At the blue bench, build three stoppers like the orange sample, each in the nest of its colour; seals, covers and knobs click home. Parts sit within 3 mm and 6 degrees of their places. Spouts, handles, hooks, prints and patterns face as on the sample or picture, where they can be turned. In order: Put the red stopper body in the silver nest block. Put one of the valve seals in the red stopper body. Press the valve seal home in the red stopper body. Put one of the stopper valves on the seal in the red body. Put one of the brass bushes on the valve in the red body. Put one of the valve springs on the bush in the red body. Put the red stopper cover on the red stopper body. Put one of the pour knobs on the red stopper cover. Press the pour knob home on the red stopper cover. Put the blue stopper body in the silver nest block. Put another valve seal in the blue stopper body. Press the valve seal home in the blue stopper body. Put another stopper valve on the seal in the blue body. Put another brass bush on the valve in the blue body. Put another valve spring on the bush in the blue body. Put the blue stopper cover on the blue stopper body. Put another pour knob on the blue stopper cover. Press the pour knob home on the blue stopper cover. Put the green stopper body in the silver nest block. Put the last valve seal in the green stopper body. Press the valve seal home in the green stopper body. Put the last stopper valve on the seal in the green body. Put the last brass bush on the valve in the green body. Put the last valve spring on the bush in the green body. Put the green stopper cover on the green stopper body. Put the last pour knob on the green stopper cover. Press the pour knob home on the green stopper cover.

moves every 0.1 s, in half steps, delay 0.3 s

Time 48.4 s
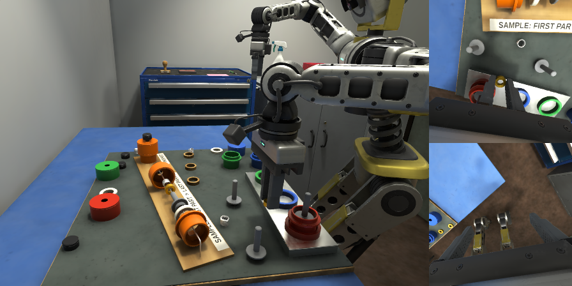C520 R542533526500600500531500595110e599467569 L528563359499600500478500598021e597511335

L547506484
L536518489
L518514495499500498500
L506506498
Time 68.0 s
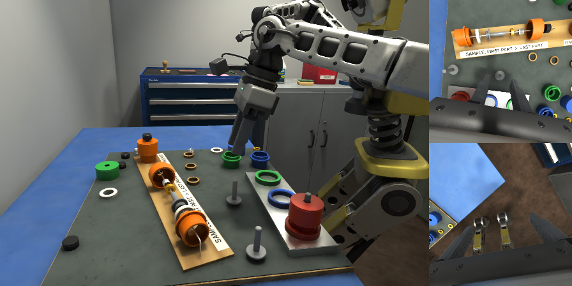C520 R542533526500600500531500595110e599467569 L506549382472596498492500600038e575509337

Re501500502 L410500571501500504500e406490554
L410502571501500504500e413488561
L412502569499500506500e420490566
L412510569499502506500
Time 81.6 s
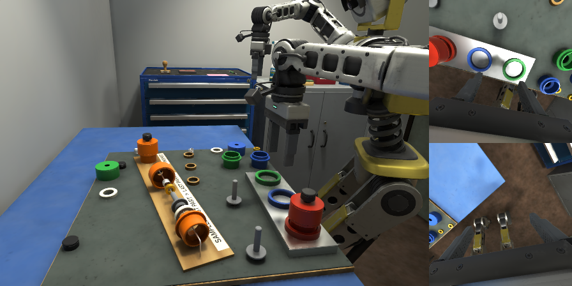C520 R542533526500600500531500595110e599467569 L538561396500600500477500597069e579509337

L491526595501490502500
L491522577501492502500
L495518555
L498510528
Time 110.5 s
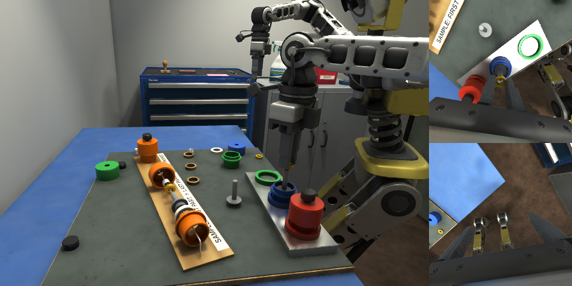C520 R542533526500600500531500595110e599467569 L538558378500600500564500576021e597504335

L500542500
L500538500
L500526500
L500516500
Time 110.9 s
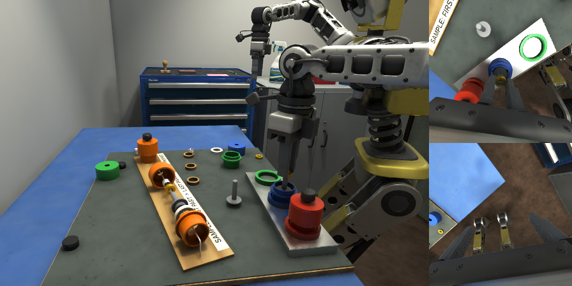C520 R542533526500600500531500595110e599467569 L538565378500600500564500576020e596503335

L500510500
hold
hold
hold
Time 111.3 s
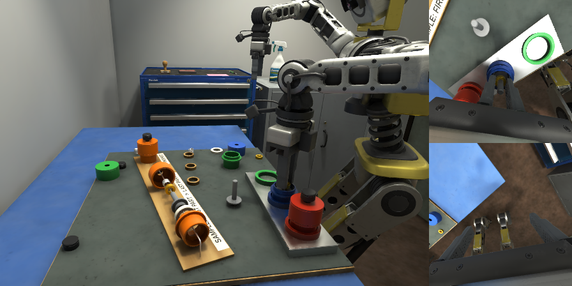C520 R542533526500600500531500595110e599467569 L538569378500600500564500576020e596503335

L500500500500500500511
hold
hold
hold
L497494502
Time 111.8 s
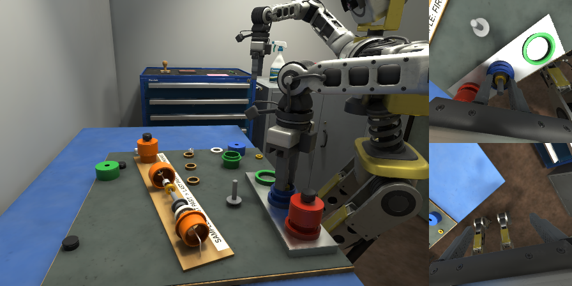C520 R542533526500600500531500595110e599467569 L538569378500600500564500576031e595503335

L490484507
L479478515501500502500
L467476523502500503500
L453474533502500503500
L439474545503500505500
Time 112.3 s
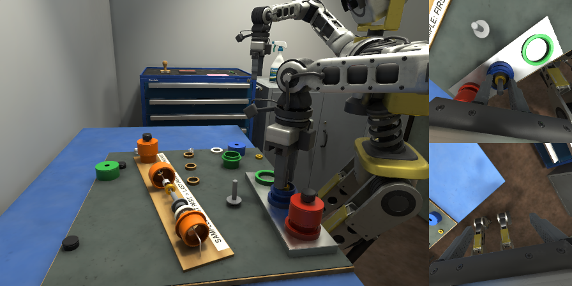C520 R542533526500600500531500595110e599467569 L537567379500600500564500576031e593503335

L424474556505500507500
L415476563505500507500
L410478566505500507500
L406478568505500507500
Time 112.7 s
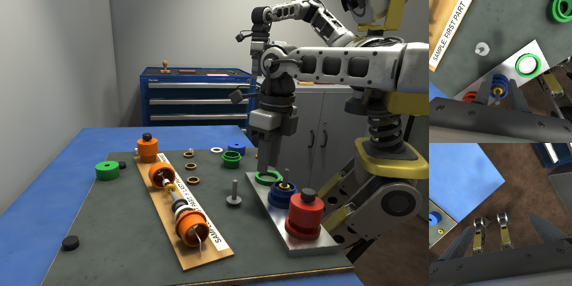C520 R542533526500600500531500595110e599467569 L526561387497600503564500576031e578507337

L406476568507500507500e405512550
L406478568507500507500e415506553
L407480566506500508500e421502558
L408482567506500508500
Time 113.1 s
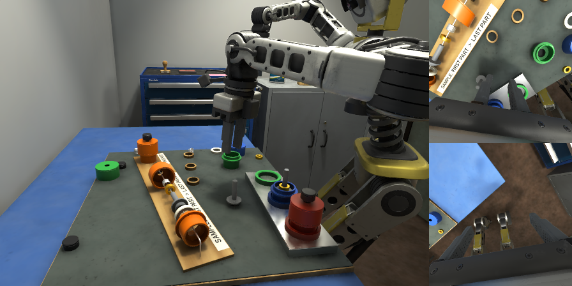C520 R542533526500600500531500595110e599467569 L506556401493600506565500576031e555512346

L406484568506500508500
L405488567506500508500
L405494567506500508500
L407502566506500508500
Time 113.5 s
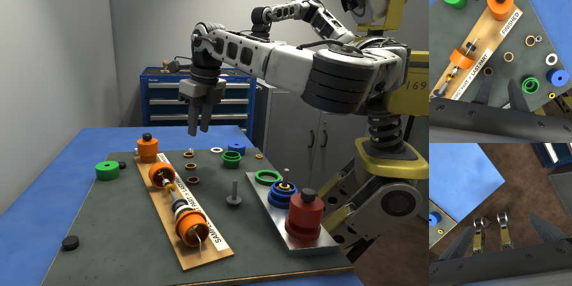C520 R542533526500600500531500595110e599467569 L486552416488599511564499576031e539512360

L408512565506500508500
L412522562504500509500
L420536556504500509500e469502581
L429552548505500507500
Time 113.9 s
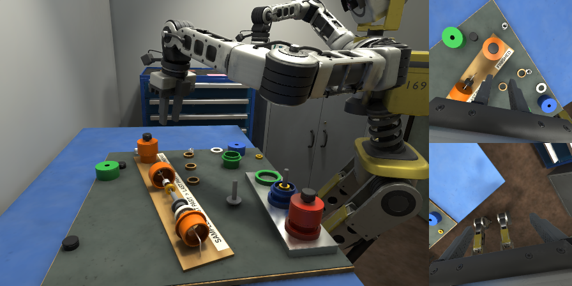C520 R542533526500600500531500595110e599467569 L466551430484597515564499576031e527513378

L437562539505500507500
L450574533503500505500
L460572526502500506500
L470566516
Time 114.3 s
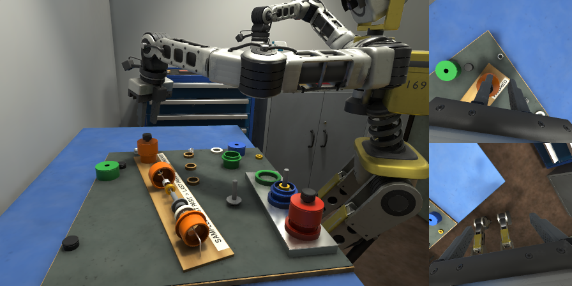C520 R542533526500600500531500595110e599467569 L450560442480596518564499576031e521515396

L480548509
L491524501501500502500
L497504500
hold
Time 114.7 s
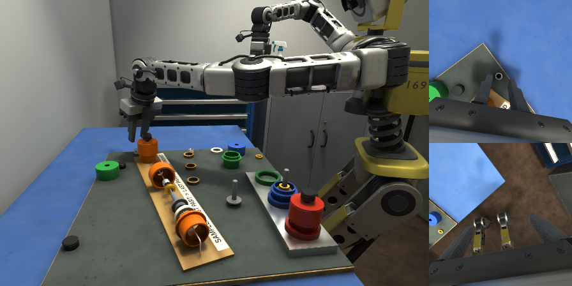C520 R542533526500600500531500595110e599467569 L442574447477595519565500576031e521520408

hold
L499514498
L499526498500500500494
L500526500
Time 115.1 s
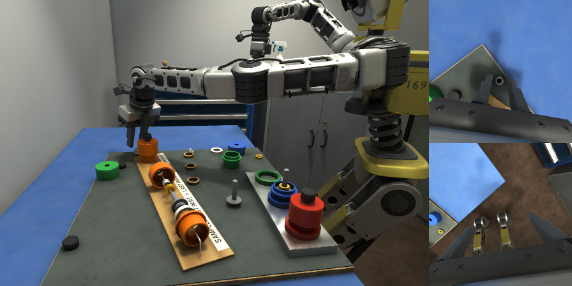C520 R542533526500600500531500595110e599467569 L442575448477595520565500576031e521520408

L500518500
L500510500
hold
hold
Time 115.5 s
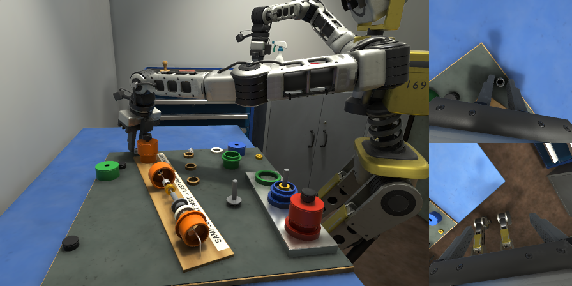C520 R542533526500600500531500595110e599467569 L441580447477595520565500576025e521523409

L501500502500500500494
hold
L500500500500500500494
hold
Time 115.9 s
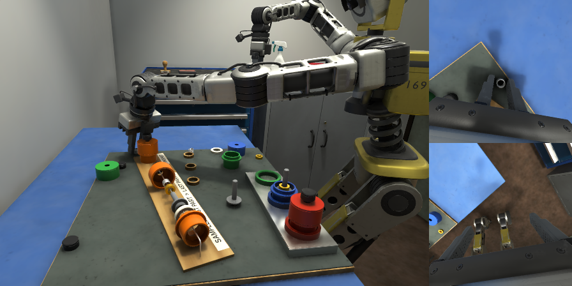C520 R542533526500600500531500595110e599467569 L441581447476595520565500576025e521523409

L500500500500500500494
L500500500
hold
hold
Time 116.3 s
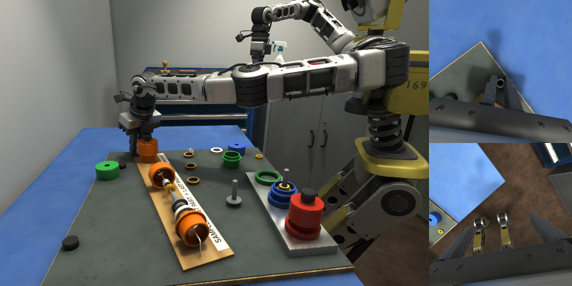C520 R542533526500600500531500595110e599467569 L442581448476595520565500576016e521523409

L500480500
L502460499
L507442495
L512434489
L525430480e502472440
L539430472e507472424
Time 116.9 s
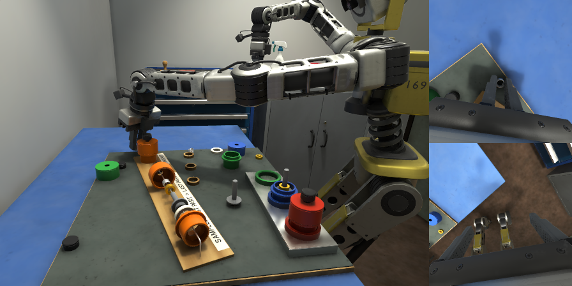C520 R542533526500600500531500595110e599467569 L442575447476595520565500576016e521520406

L556436461
L567444453
L579458442
L589470435
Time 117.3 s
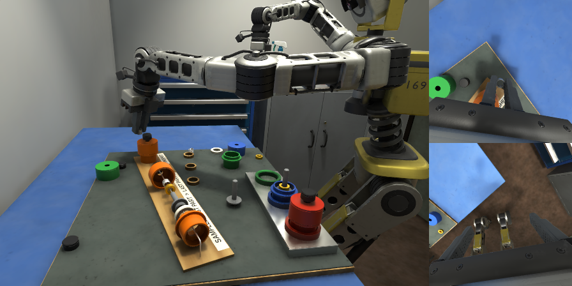C520 R542533526500600500531500595110e599467569 L448560443476595520565500576016e523515390

L592480433
L592488433
L592494433e568490413
L592496433
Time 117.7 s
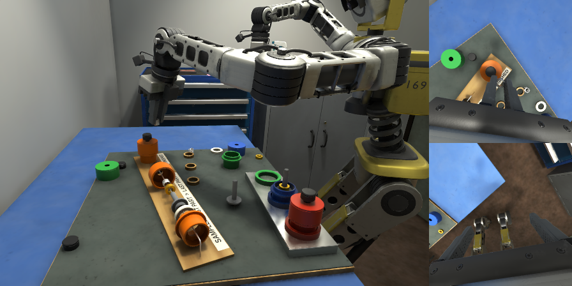C520 R542533526500600500531500595110e599467569 L463552432476595520564501576016e529514374

L592498433
L592502433
L593506434
L592506435
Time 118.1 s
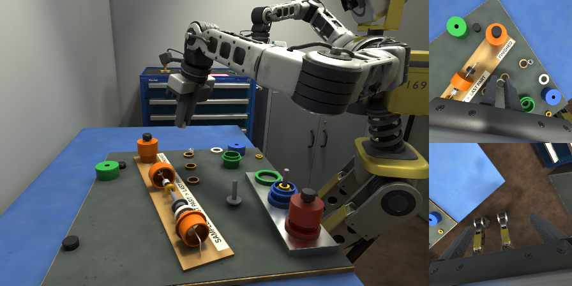C520 R542533526500600500531500595110e599467569 L485550416476595520564500576016e549512351

L590508434
L590510434
L592512433e632478473
L590512434e636484485
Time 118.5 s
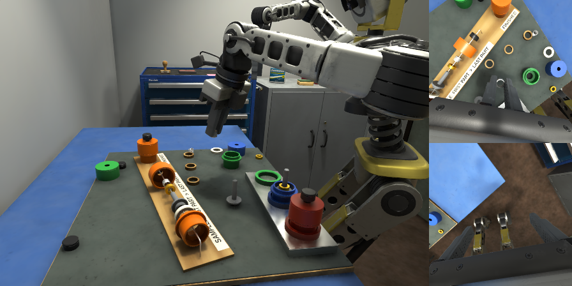C520 R542533526500600500531500595110e599467569 L505551402476595520565500576016e571508339

L587512436e632486500
L581512441e627484511
L567512453e600494517
L547510467
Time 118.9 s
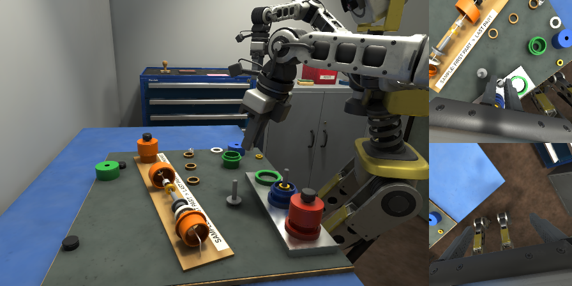C520 R542533526500600500531500595110e599467569 L524553388476595520565500576016e600504336

L523506481
L507502493
hold
hold
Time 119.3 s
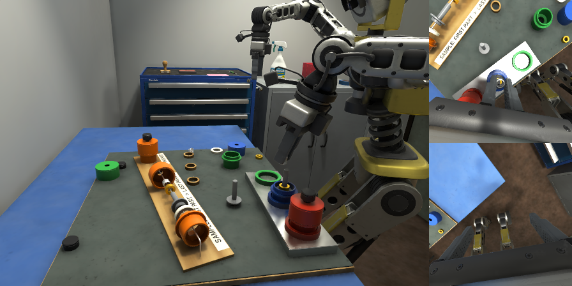C520 R542533526500600500531500595110e599467569 L537556379476595520565500576016e617503339

L500506500
L500510500
L500514500
L500518500
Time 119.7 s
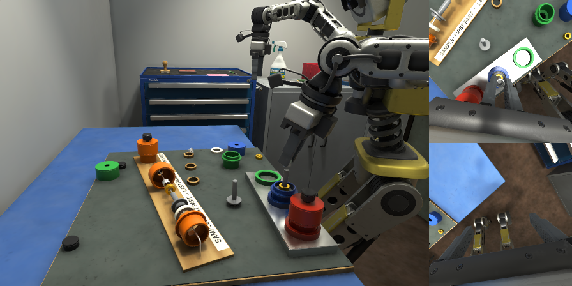C520 R542533526500600500531500595110e599467569 L538556379476595520565500576016e617503339

L500528500
L500536500
L500534500
L500526500
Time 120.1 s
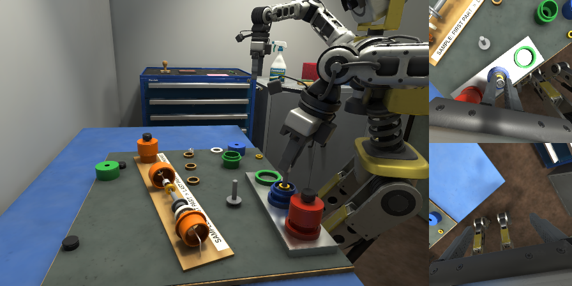C520 R542533526500600500531500595110e599467569 L538560379476595520565500576016e616502339

L500518500
L500510500
hold
hold
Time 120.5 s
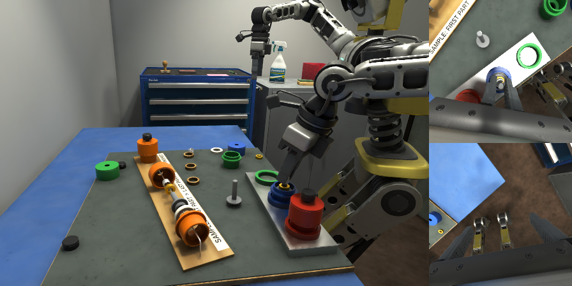C520 R542533526500600500531500595110e599467569 L538566379476595520565500576016e615502339

hold
L500500500500500500510
hold
hold
hold
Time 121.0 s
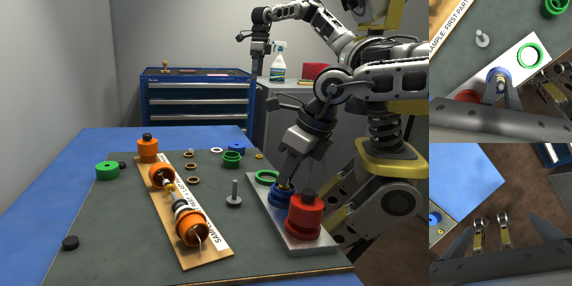C520 R542533526500600500531500595110e599467569 L538567379476595520565500576026e615502338

L500486500
L502462499e510504503
L497448510499498498500e496506498
L488448528498496497500
L477460551497492495500
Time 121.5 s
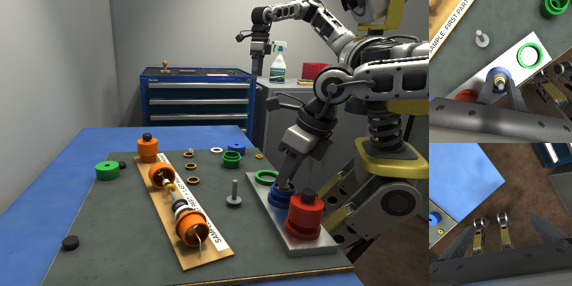C520 R542533526500600500531500595110e599467569 L537565379476595520565500576026e616502339

L469478571495488493500
L463494587494486492540
L462506595493486490540
L464516599493484490529
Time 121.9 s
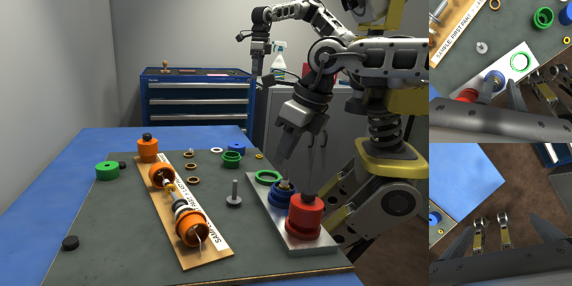C520 R542533526500600500531500595110e599467569 L534555386478596517561500579026e603502336

L468524601493484490500
L472530603495484489500
L476534605495484489500e360546582
L482536606495484489500e378538591
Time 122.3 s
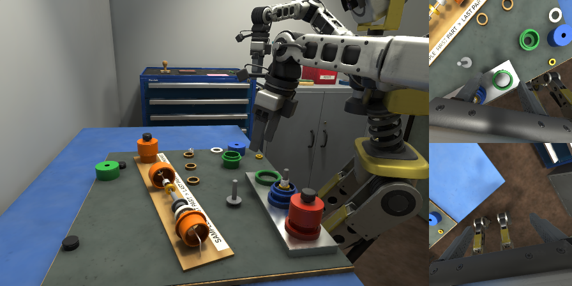C520 R542533526500600500531500595110e599467569 L526557406484598510552500585069e567509340

L484536606495484489500
L488536604496484491500
L490536600498486490500
L493532588499488491500
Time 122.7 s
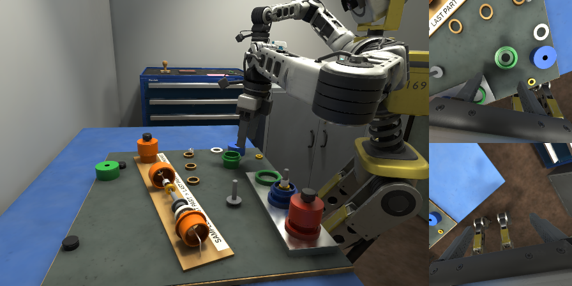C520 R542533526500600500531500595110e599467569 L522563426491599504543500590069e545516354

L497526568498490494500
L497516541499494496500
L498506518
hold
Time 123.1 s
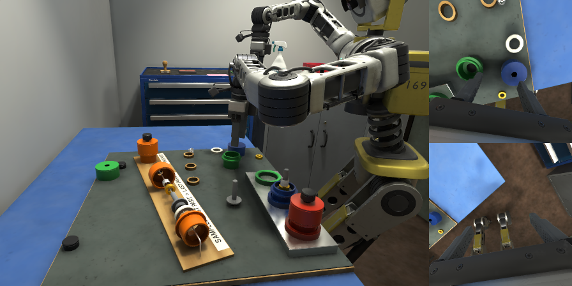C520 R542533526500600500531500595110e599467569 L519571447498600501533500594069e530523375

hold
hold
L500514500
L500526500
